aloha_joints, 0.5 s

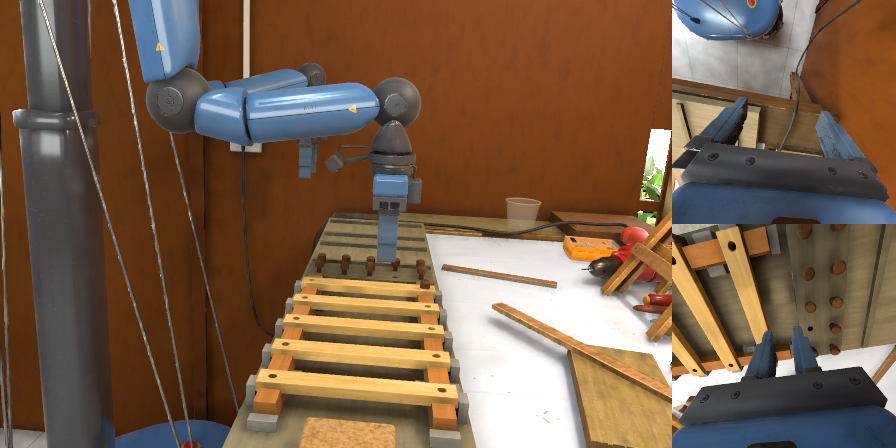R joints 11 1 97 0 -98 1, 439 -288 102, 1 0 -100, 22 98 0, 25. L joints 18 -9 114 0 -105 -30, 364 304 137, 0 -1 -100, 21 98 -1, 94. Torso joints 814. Base. Camera 241 -1128 349, 13 96 -24, 99 -13 4
[0.308, -0.151, 1.983, 0.005, -1.837, -0.523, 1.00, 0.199, 0.021, 1.695, -0.001, -1.709, 0.022, 0.27, 0.814, 0.000, 0.000, 0.000]

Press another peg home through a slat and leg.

[0.307, -0.150, 1.982, 0.005, -1.837, -0.522, 1.00, 0.058, -0.145, 1.828, 0.001, -1.679, 0.163, 0.27, 0.814, 0.000, 0.000, 0.000]
